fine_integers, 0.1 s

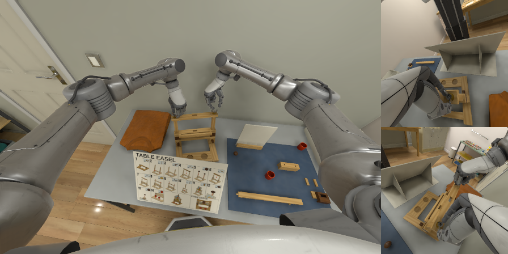R 672 -205 299, -16 -29 -94, -6 96 -28, 9, tips 16 32 134, 17 68 135, 7 47 81, -11 43 71. L 666 16 273, 13 12 -98, 85 50 17, 10, tips 15 -32 134, 16 -69 136, 7 -47 80, -11 -43 71. Base. Camera 135 -10 824, 61 -6 -79, -11 -99 0
67185,-20502,29908,500,-29388,4289,897,1552,3228,13449,1673,6776,13496,662,4715,8051,-1057,4343,7131,66632,1600,27328,15229,26770,2600,1006,1541,-3157,13432,1623,-6870,13590,687,-4694,8005,-1065,-4336,7143,0,0,0

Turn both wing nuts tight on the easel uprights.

67006,-20502,29346,8454,-29428,3570,909,1608,3249,13413,1640,6850,13552,619,4710,7978,-1059,4342,7140,66480,1652,27326,15229,26791,2601,0,1638,-3638,13333,1555,-6948,13602,676,-4738,8013,-1065,-4371,7136,-1,-1,-3
